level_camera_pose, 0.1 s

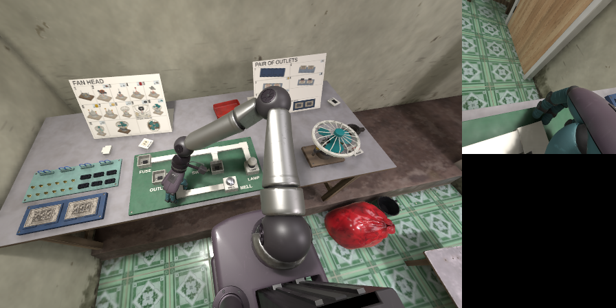R -221 753 290, 0 100 0, -55 0 -84, 52, tips 15 13 125, 24 81 125, 6 80 125, -10 41 62, -22 40 57. Base. Camera 1607, 0 84 55, 100 0 0
R445688322500600500445500416052t500500500i500500500m500500500r500500500l500500500 B500500500

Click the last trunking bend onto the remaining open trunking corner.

R445686322500600500445500416049t500504500i499497500m500497500r500499503l500500501
